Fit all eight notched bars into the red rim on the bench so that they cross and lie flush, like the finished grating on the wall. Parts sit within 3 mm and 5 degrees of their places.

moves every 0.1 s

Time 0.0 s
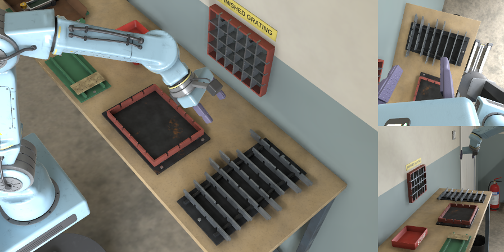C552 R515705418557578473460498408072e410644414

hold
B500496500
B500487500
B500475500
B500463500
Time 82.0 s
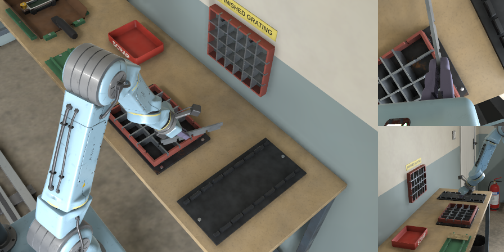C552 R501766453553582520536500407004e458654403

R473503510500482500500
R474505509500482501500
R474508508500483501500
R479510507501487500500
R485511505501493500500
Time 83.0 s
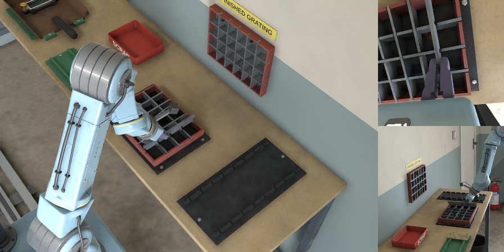C552 R485773458543582537564500423004e460657406

R500500500
hold
R500500500
R501502500501499499500
R501504500
R500505500
R499504500
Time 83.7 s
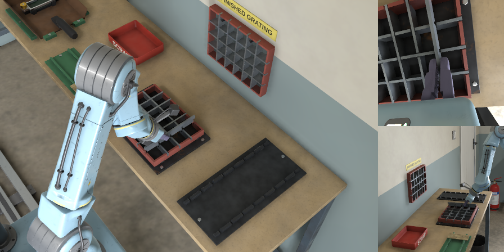C552 R485775458544582538565500424004e462658407

R500505500
R500505500
R500505500
R500504500
R500505500
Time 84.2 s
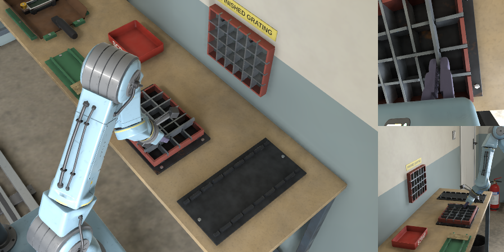C552 R485777458544582538565500424004e464660409

R500505500
R500505500
R500505500
R500505500
R500504500
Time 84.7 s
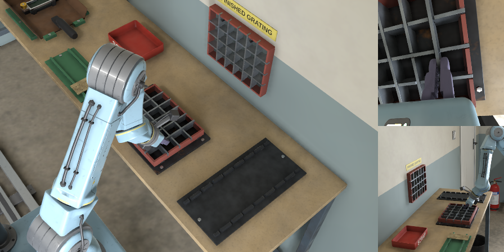C552 R485780458544582538565500424004e467662412

hold
hold
R500500500500500500518
hold
hold
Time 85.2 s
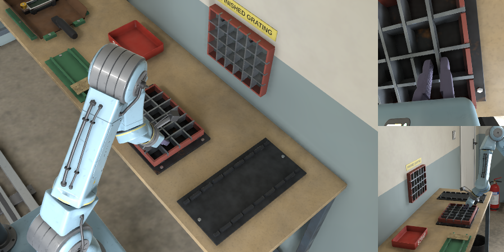C552 R485781458544582538565500424020e467663412

hold
hold
hold
R500498500
R501494499
R501486498
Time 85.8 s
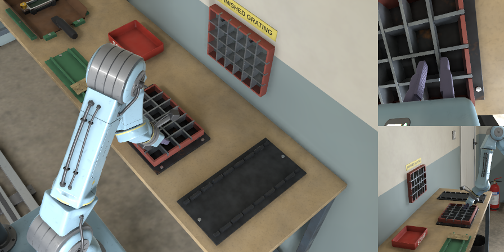C552 R485779458544582538565500424024e466662411

R501478499
R500470500
R500462500
R500459500
R500464500
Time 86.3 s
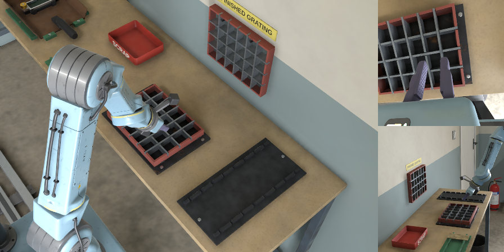C552 R485760458544582538565500424024e453651398

R500468501
R497476499
R493485496
R493497495
R494505497
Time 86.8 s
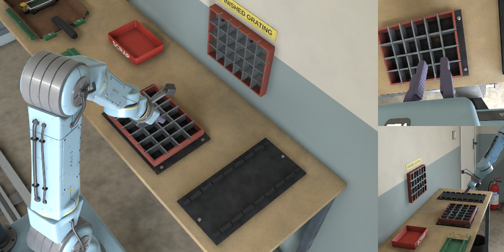C552 R483752456544582538565500424024e444646389

R496506498
R499503499
hold
hold
hold
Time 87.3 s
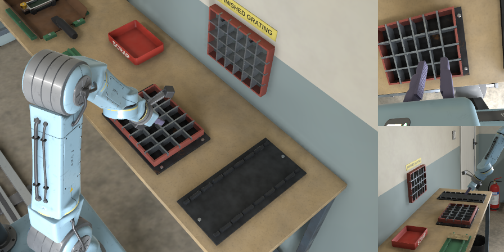C552 R482753456544582538565500424024e444647390

hold
hold
hold
hold
hold
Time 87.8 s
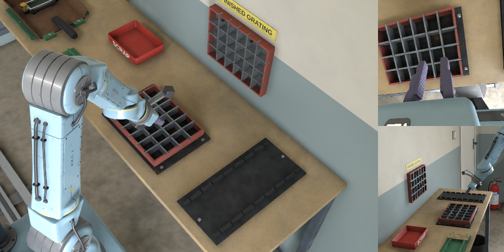C552 R482753456544582538565500424024e444647390

done
